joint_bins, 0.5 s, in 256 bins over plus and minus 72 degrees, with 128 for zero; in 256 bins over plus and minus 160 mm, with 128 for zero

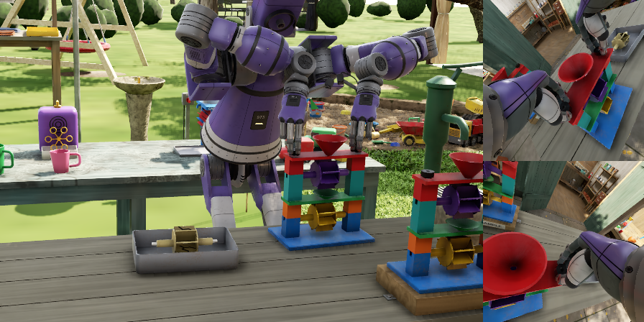R joints 150 24 -117 113 77 -84 119, 515 -78 250, 0 0 -100, 84 -54 0, 19, tips 13 26 124, 24 60 125, 7 61 125, -10 41 57. L joints 146 50 -114 119 78 -49 44, 508 102 250, 0 0 -100, -85 53 0, 19, tips 15 -29 124, 24 -62 125, 6 -64 125, -10 -42 56. Torso joints 383. Base. Camera 2097 -772 665, -91 32 -25, 32 95 4

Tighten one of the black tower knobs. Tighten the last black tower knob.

126 122 129 121 136 118 141 61 125 112 132 129 137 131 129 137 131 128 128 128 126 129 129 121 148 134 91 61 128 144 133 129 119 130 128 121 130 128 128 128 127 128 128 128
